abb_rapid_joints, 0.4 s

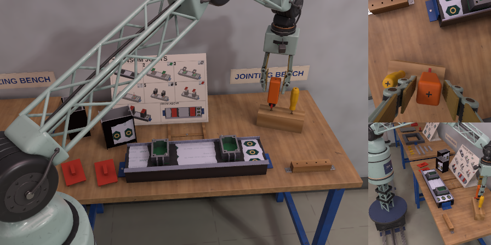R joints 3 64 55 0 62 -25, 1062 -62 194, -1 0 -100, -36 93 0, 62. Torso joints 229. Base. Camera -130 -600 993, 60 52 -61, 64 -77 -3
MoveAbsJ [3.5,64.2,54.7,0.0,61.8,-24.8], vmax, fine, tool0;
g_MoveTo 61.6;
Set_torso [228.7];
Set_base [0.0,0.0,0.0];

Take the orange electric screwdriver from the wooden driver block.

MoveAbsJ [3.5,64.7,55.6,0.0,59.9,-24.8], vmax, fine, tool0;
Set_base [0.1,0.1,0.0];
